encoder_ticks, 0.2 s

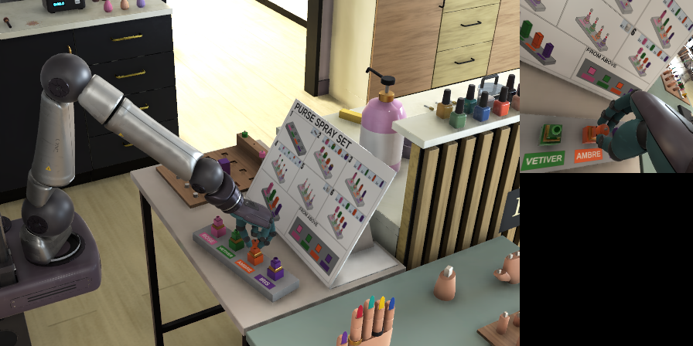R joints 37 16 6 113 30 19 -43, 485 -209 84, -1 0 -100, 97 -24 -1, 9, tips 15 35 124, 24 61 125, 6 59 124, -10 43 56, -22 41 51. Torso joints 558. Base. Camera -84 -1344 1033, 39 76 -51, 89 -45 1
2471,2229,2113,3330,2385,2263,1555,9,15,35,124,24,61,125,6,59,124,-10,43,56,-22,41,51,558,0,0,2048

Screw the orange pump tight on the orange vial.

2179,2219,1846,3352,2169,2211,1978,0,18,58,114,21,47,120,6,50,120,-11,42,56,-21,41,51,558,0,0,2048
